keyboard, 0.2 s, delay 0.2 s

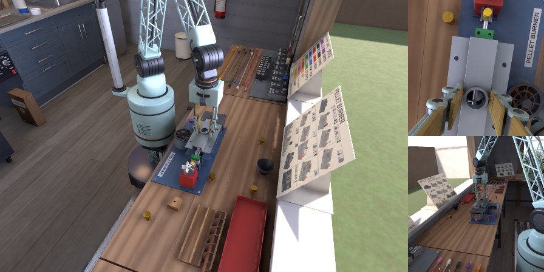R 26 692 811, 0 100 0, -95 0 31, 45. Base. Camera 823, 2 66 75, 100 -3 0

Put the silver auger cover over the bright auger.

> f1 s1 x9
